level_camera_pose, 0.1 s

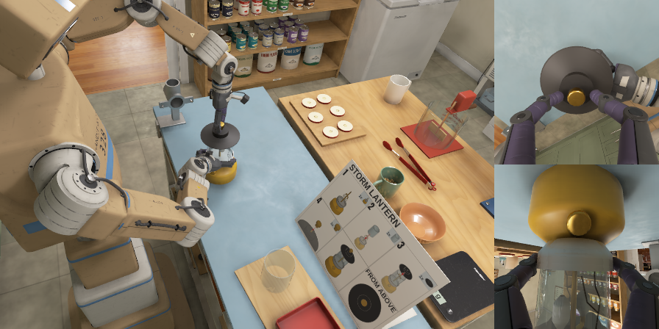R -29 969 905, 30 53 79, -93 0 36, 93, tips 0 -57 147, 0 53 146. L -26 817 908, 0 100 0, -19 0 -98, 37, tips 0 27 146, 0 -26 146. Base. Camera 1059, 6 74 67, 100 -8 0
R493742476530553579407500536093t500500500i500500500 L494704477500600500481500402037t500500500i500500500 B500500500

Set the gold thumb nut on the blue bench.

R493742476530553579407500536078t500513501i500482500 L494704477500600500481500402031t500495500i500506500
